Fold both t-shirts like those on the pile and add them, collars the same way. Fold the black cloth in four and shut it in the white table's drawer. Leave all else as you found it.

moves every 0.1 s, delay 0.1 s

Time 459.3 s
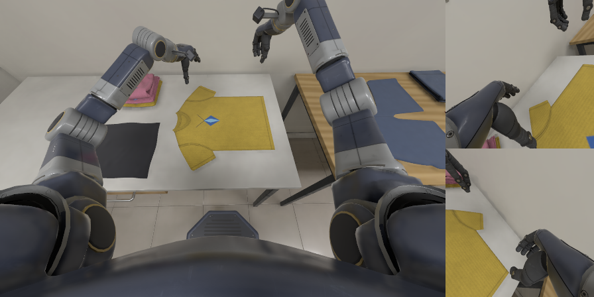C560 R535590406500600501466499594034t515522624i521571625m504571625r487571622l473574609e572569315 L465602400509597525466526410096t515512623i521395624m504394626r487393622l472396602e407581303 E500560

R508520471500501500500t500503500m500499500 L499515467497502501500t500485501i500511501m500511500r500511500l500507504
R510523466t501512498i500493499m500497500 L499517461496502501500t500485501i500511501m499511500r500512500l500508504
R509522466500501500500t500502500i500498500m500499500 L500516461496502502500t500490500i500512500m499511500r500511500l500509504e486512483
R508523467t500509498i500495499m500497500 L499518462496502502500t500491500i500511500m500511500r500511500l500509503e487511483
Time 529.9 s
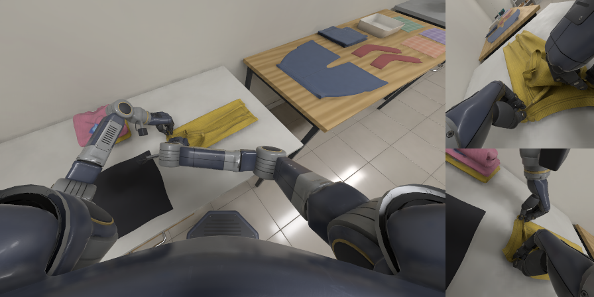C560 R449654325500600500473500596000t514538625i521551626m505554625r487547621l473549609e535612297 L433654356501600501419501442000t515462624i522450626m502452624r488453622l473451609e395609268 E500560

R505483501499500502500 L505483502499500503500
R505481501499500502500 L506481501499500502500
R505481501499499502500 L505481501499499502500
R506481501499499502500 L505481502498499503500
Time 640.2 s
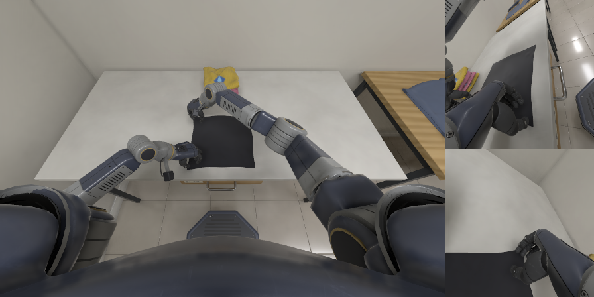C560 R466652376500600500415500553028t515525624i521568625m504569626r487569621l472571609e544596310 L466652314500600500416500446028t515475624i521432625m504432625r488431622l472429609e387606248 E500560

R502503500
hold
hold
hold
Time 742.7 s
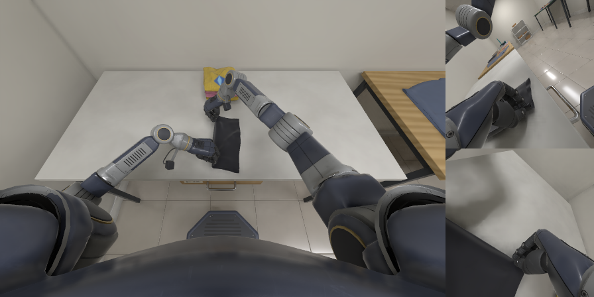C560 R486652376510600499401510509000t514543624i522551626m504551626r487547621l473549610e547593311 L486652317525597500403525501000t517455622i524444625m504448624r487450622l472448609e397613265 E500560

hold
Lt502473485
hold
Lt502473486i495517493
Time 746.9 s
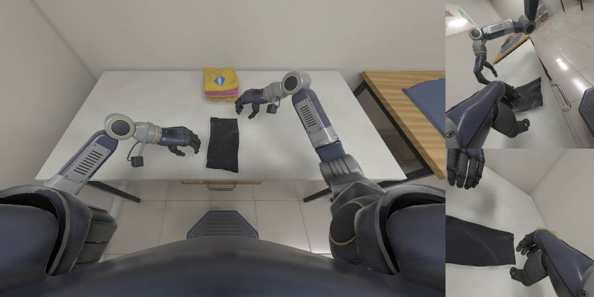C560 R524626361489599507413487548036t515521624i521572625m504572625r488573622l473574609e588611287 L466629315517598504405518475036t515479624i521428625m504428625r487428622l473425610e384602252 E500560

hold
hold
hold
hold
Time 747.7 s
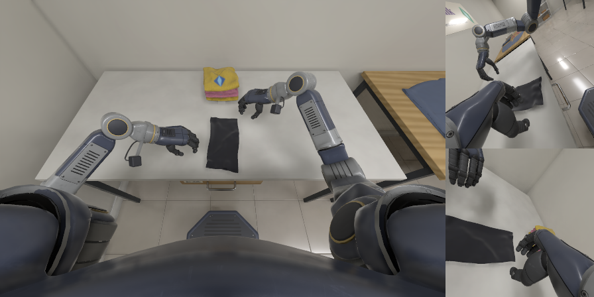C560 R525626361488599507414487549036t515521624i521572625m504572625r488573622l473574609e588611286 L465628315517598504405517474036t515479624i521428625m504428625r487428622l473425610e384602251 E500560

hold
B497500500
B487500500
B474500500
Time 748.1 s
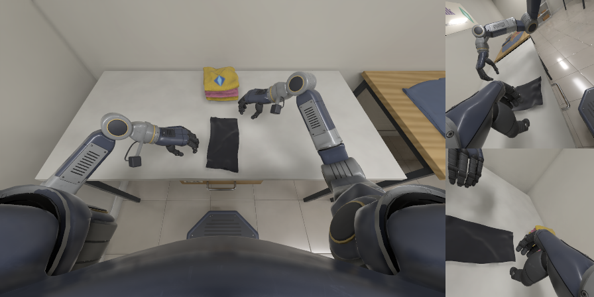C560 R525626360488599506414487549036t515521624i521572625m504572625r488573622l473574609e588611286 L465628315517598504405517474036t515479624i521428625m504428625r487428622l473425610e384602251 E500560

R500497494501500500500 B462500500
B451500500
B443500499
B440500499
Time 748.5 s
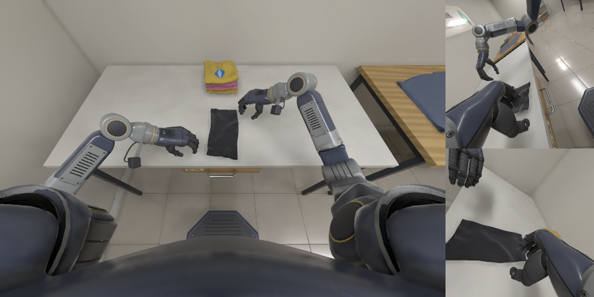C560 R525625360488599507414487549036t515521624i521572625m504572625r488573622l473574609e588611285 L465628314517598504405517474036t515479624i521428625m504428625r487428622l473425610e384602250 E500560

B439500500
B442500500
B447500499
B456500499
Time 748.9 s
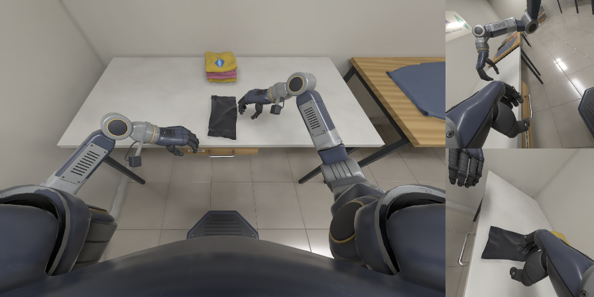C560 R525625361489599507414487549036t515521624i521572625m504572625r488573622l473574609e588611287 L465628315517598504405518475036t515479624i521428625m504428625r487428622l473425610e384602252 E500560

B466500500
B479500500
hold
hold
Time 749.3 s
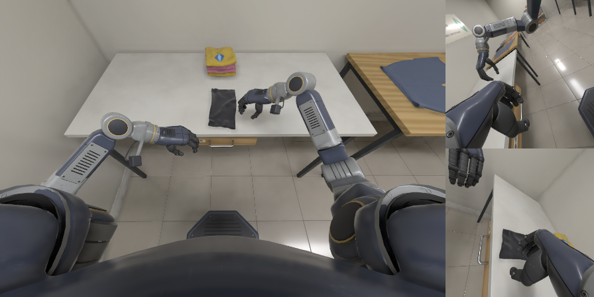C560 R525625361489599507414486549036t515521624i521572625m504572625r488573622l473574609e588611288 L465628316517598505405518475036t515479624i521428625m504428625r487428622l473425610e384602254 E500560

hold
hold
hold
hold
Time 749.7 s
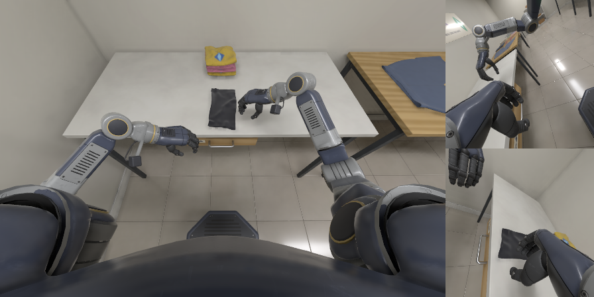C560 R525626360488599507414487549036t515521624i521572625m504572625r488573622l473574609e588611285 L465628315517598504405517474036t515479624i521428625m504428625r487428622l473425610e384602251 E500560

hold
hold
hold
hold
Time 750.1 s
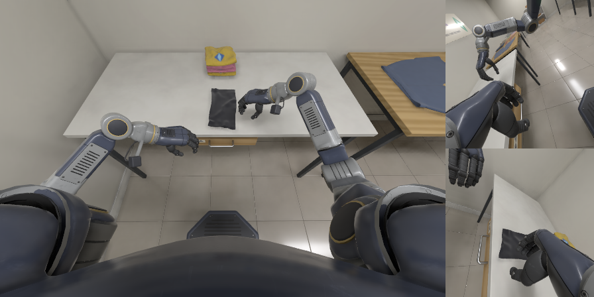C560 R525626360488599507414487549036t515521624i521572625m504572625r488573622l473574609e588611286 L465628315517598504405517474036t515479624i521428625m504428625r487428622l473425610e384602251 E500560

R500500498 L500500498
R500505498e500505501 L500505498e500506501
R501513499e500513501 L500513499e500514502
R501520500e499520501 L501520500e500520501
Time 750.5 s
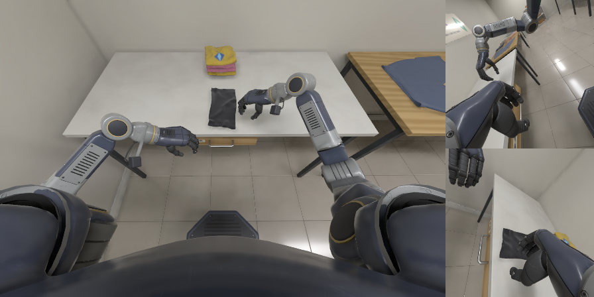C560 R525626360489599507414487549036t515521624i521572625m504572625r488573622l473574609e588610286 L465629315517598504405517474036t515479624i521428625m504428625r487428622l473425610e384601251 E500560

R500525500e498523499 L501525500e501523500
R500525499e499523499 L500525499e502523499
R500521498e500521500 L500521499e501521500
R500518499e500519501 L500518499e500520501
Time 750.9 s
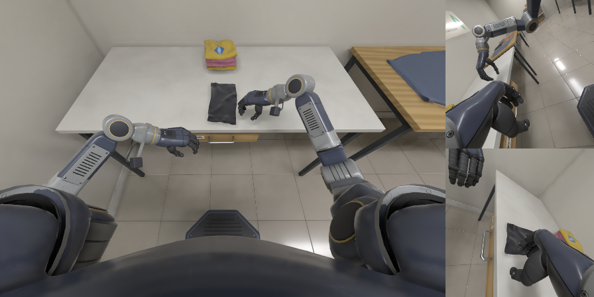C560 R525627360488599507414487549036t515521624i521572625m504572625r488573622l473574609e588611285 L465630315517598504405517474036t515479624i521428625m504428625r487428622l473425610e385602251 E500560

R500513499e501517503 L500514499e499517503
R500506499e501509503 Le498510503
hold
R501499499
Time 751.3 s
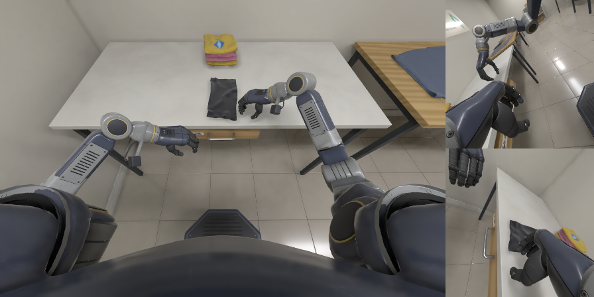C560 R525625360488599507414487549036t515521624i521572625m504572625r488573622l473574609e588611286 L465628315517598504405518474036t515479624i521428625m504428625r487428622l473425610e384602251 E500560

hold
hold
hold
Re505496501
Re510491502
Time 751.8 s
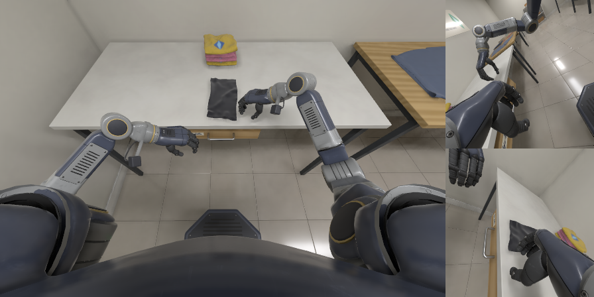C560 R525626360488599507414487549036t515521624i521572625m504572625r488573622l473574609e588611286 L465628315517598504405517474036t515479624i521428625m504428625r487428622l473425610e384602251 E500560

Rt500501500i500499500m500499500r500499500l500499500e512489502
R500500493501502502500t500504500i500498500 L502498507500498500500
R499501485501505505500t500501500i500499500 L503495519500494501500
R499502480502507507500 L503493525500492501500
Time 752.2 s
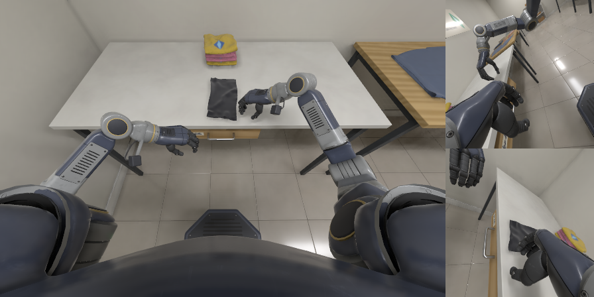C560 R525626359488599508414485550034t515523624i521571625m504571625r488572622l472574609e592609285 L465628316517598504405518473036t515479624i521428625m504428625r487428622l473425610e384602252 E500560

R499502479502508507500 L503493526500492501500
R499502479502508507500 L503493526500493501500e501491523
R499502480502507507500 L503493526500493501500e501490522
R499502480502507507500 L503493526500492500500e503492521
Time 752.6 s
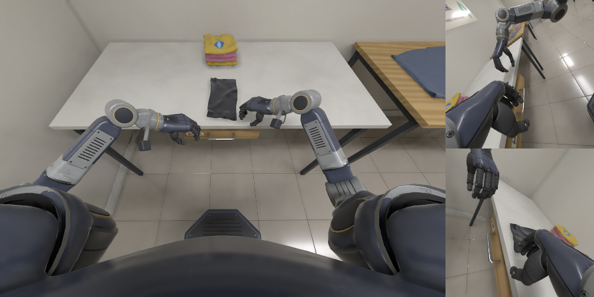C560 R524626351478597513423475559034t515523624i521571625m504571625r488572622l472573609e590619272 L466625328515599505409516462036t515479624i521428625m504428625r487428622l473425610e385599262 E500560

R499502480502507507500 L503493526501492500500
R499503479502507507500 L503493526501492501500
R499503479502507507500 L503493526500492501500
R499502479501507507500 L503493526500492501500
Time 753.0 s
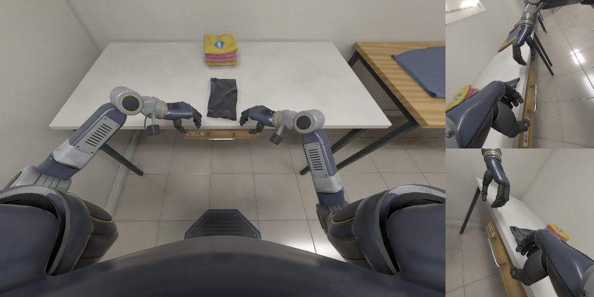C560 R524628343469593519433465566034t515523624i521571625m504571625r488572622l472573609e582628256 L467622340513599507414515452036t515479624i521428625m504428625r487428622l473425610e386595272 E500560

R499502479501507506500 L503493526500492501500
R497505484503507506500 L503495523500493501500e506490518
R494508491505506506500e412504475 L503497518500495501500e505491514
R491511495506505505500e412492481 L503499516500495501500e506494512
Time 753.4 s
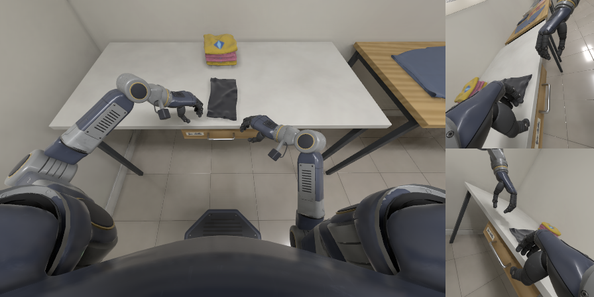C560 R523629335462589526445456571034t515523624i521571625m504571625r488572622l472573609e557636240 L469620352511599507420513442036t515479624i521428625m504428625r487428622l473425610e389591280 E500560

R490514494507506505500e422482481 L503499517500495500500e507495513
R491515493508507506500e437477481 L504498518500495501500
R491515492507506506500e452476482 L505498518500494501500
R491515493507506507500 L505498518500494501500
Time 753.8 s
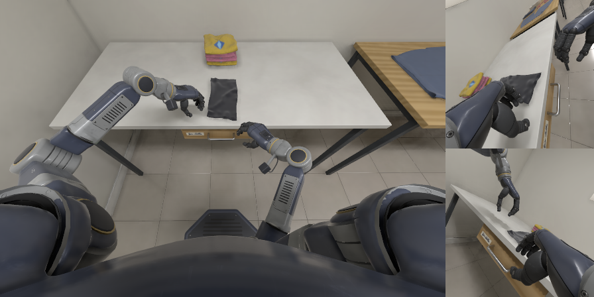C560 R519634333458582539457444570034t515523624i521571625m504571625r488572622l472573609e522629231 L470619360509599507424512436036t515479624i521428625m504428625r487428622l473425610e392588286 E500560

R491515494508507507500 L504499519499494501500
R492515494508507506500e474480488 L504499519499494501500
R492515493507507506500e473479496 L504498518500495501500
R491514494507507506500e474479501 L504498518500495501500
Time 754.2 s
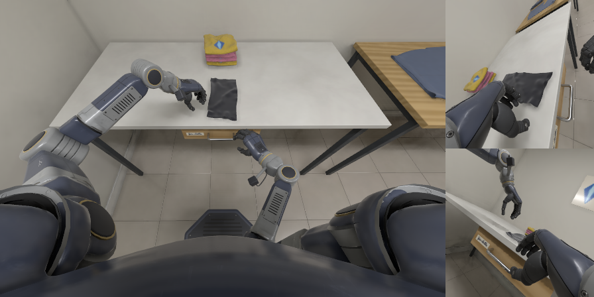C560 R514641331454572553470432567034t515523624i521571625m504571625r488572622l472573609e508619224 L471619368507600506430509429036t515479624i521428625m504428625r487428622l473425610e396586293 E500560

R490514494508507506500e482483501 L504499518500494501500
R490515494508507507500e488487500 L504499518499494501500
R491515494508507507500e491491501 L504498518499495501500
R491514498507506505500e493494505 L504498519500495501500
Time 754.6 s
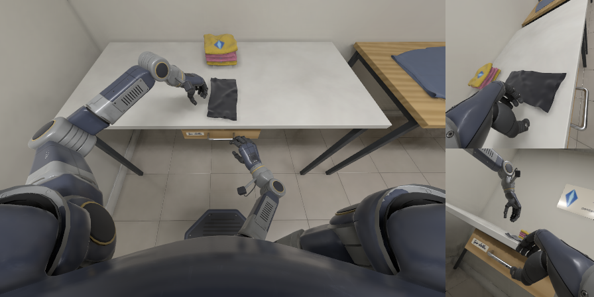C560 R510647329454560565485422561034t515523624i521571625m504571625r488572622l472573609e499611224 L473619377505600505436508423036t515479624i521428625m504428625r487428622l473425610e401583298 E500560

R489514508506505503500 L505500518500496501500
R487514516506505502500 L505501518499497501500
R487514519505505501500 L505501518499498501500
R487513519505505501500 L505501518500498501500
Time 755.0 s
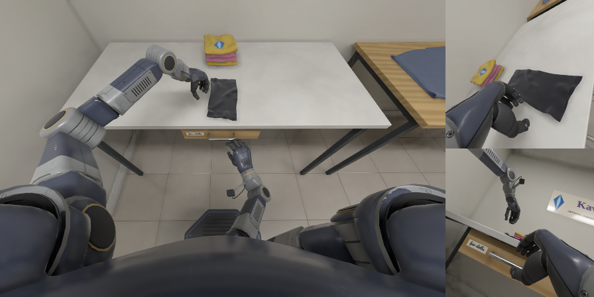C560 R504654334458550576495415553034t515523624i521571625m504571625r488572622l472573609e497610230 L474619386504600504441505419036t515479624i521428625m504428625r487428622l473425610e409580305 E500560

R487513518505504501500 L505501518500498501500
R489511515504504501500 L504500514499498501500
R495506508 L502500507
R499501501501500500500
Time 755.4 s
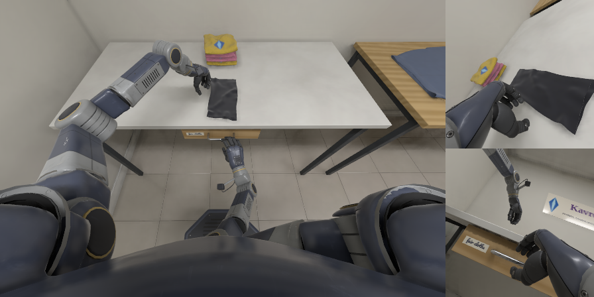C560 R499658341462544581499412548034t515523624i521571625m504571625r488572622l472573609e497612236 L476620393502600502443503418036t515479624i521428625m504428625r487428622l473425610e414579308 E500560

hold
hold
R499499503
R497499507 L501499499
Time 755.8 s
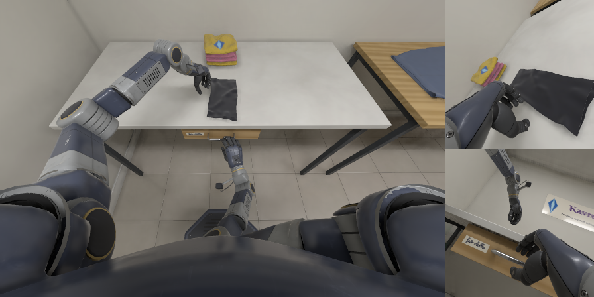C560 R499659342462544581499412547034t515523624i521571625m504571625r488572622l472573609e497612237 L476620394502600502443503418036t515479624i521428625m504428625r487428622l473425610e415579308 E500560

R496499508
R495499508
R496501507
R498503506
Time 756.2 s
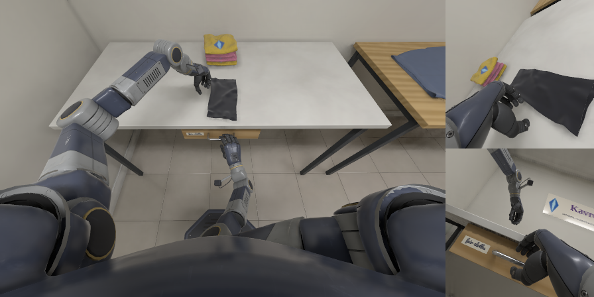C560 R497659345462544581499412547034t515523624i521571625m504571625r488572622l472573609e497612239 L476620394502600502443503418036t515479624i521428625m504428625r487428622l473425610e415579308 E500560

R498503506
R498503506
R497503506
R497502506
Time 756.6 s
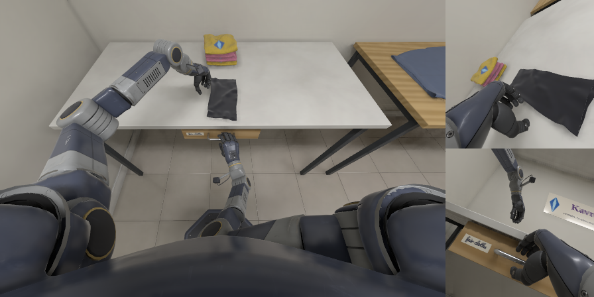C560 R495660348462544581499412547034t515523624i521571625m504571625r488572622l472573609e498613242 L476620394502600502443503418036t515479624i521428625m504428625r487428622l473425610e415578308 E500560

R498503506
R498503505e505505504
R499501503e504504501
Re501502500
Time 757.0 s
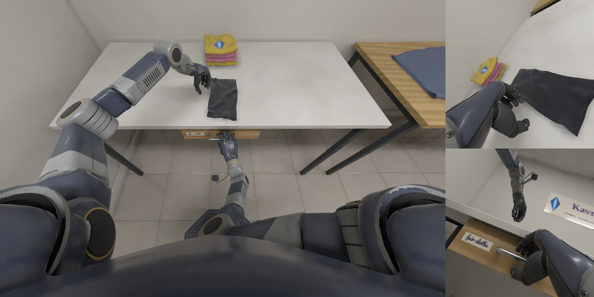C560 R494662351462544581499412547034t515523624i521571625m504571625r488572622l472573609e499614244 L476620394502600502443503418036t515479624i521428625m504428625r487428622l473425610e415578308 E500560

hold
hold
Rt500504500i500496500m500496500r500496500l500496500
Rt500505500i500495500m500495500r500495500l500495500
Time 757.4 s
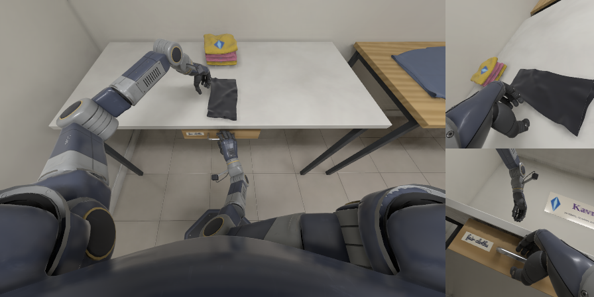C560 R494662352462544581499412547033t515523624i521571625m504571625r488572622l472573609e499615244 L476619394502600502443503418036t515479624i521428625m504428625r487428622l473425610e415578308 E500560

Ri500495500m500495500r500495500l500495500
Rt500504500i500495500m500495500r500495500l500495500
Rt500504500i500495500m500495500r500495500l500495500
Rt500504500i500495500m500495500r500495500l500495500
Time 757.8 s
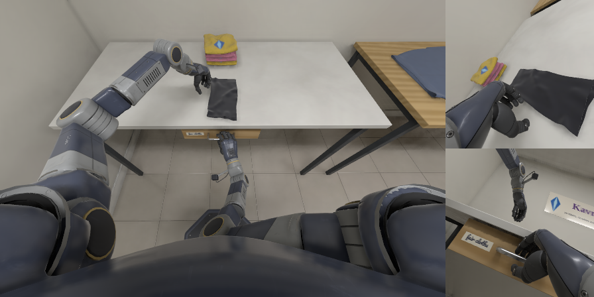C560 R494662352462544581499412547021t515528624i521564625m504564625r488565622l472567609e499615244 L476619394502600502443503418036t515479624i521428625m504428625r487428622l473425610e415578308 E500560

Rt500504500i500495500m500495500r500495500l500495500
Rt500504500i500495500m500495500r500495500l500495500
Rt500504500i500495500m500495500r500495500l500495500
Rt500504500i500495500m500495500r500495500l500495500
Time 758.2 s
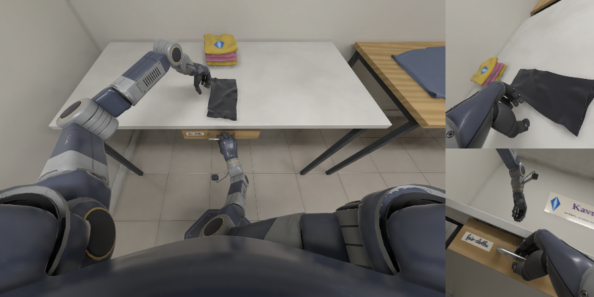C560 R494662352462544581499412547010t515533624i521558626m504558625r488559622l472560609e499615244 L476619394502600502443503418036t515479624i521428625m504428625r487428622l473425610e415578308 E500560

Rt500504500i500494500m500495500r500495500l500495500
Rt500505500i500499500m500495500r500495500l500495500
Rt500505500i500500499r500496500
Rt500506498i499492498m500499499r500494500l501494500
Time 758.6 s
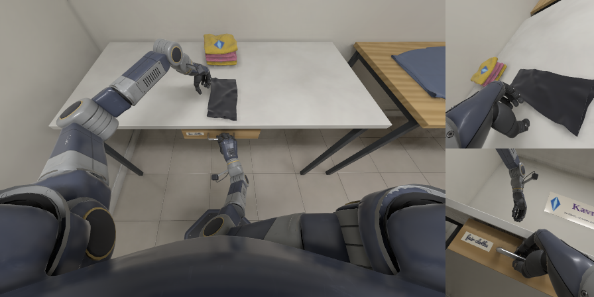C560 R494662352462544581499412547002t515537625i521556626m504552626r488552622l472554609e499615244 L476619394502600502443503418036t515479624i521428625m504428625r487428622l473425610e415578308 E500560

Rt502518492i499485494m500497497l501498500
Rt504529485i498478491m501494496l502497499
Rt504532483i498478490m501493496l502496499
Rl501497499
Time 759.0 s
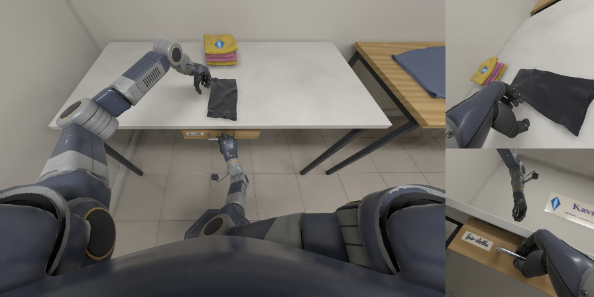C560 R494662352462544581499412547000t516541623i522554626m504548623r488547622l472552609e499615244 L476620393502600502443503418036t515479624i521428625m504428625r487428622l473425610e415578308 E500560

Rt503529485i497478490m500496498
Rl501497499
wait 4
R501498496
R501498494
R501498492
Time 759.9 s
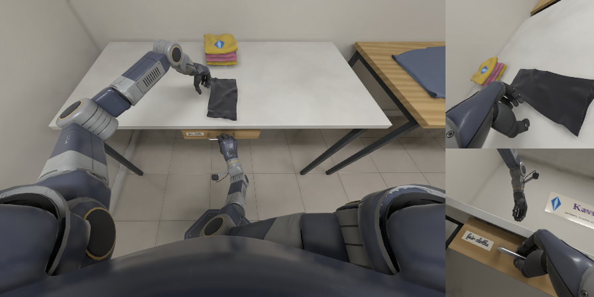C560 R494662351462544581499412547000t515541623i521554626m504547622r488547622l471551610e499615244 L476620393502600502443503418036t515479624i521428625m504428625r487428622l473425610e415578308 E500560

R501498492
R501498492
R501498492
R501498492
